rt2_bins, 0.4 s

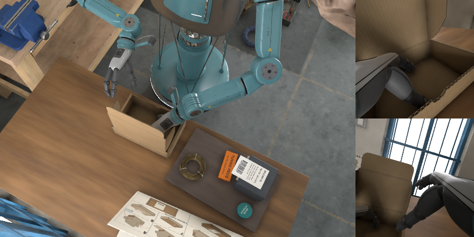R 535 -44 196, 56 42 -71, 82 -22 52, 96, tips 15 -12 123, 21 105 124, 4 106 125. L 563 69 20, -3 -51 -86, -98 16 -6, 90, tips 15 6 124, 21 -98 126, 4 -100 125. Base. Camera 952 346 1252, -35 -15 -92, -46 89 3

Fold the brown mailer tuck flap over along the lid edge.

0 157 142 165 87 92 129 1 128 128 128 128 128 128 128 128 128 128 128 128 128 128 128 73 128 126 128 128 128 128 128 129 128 128 128 128
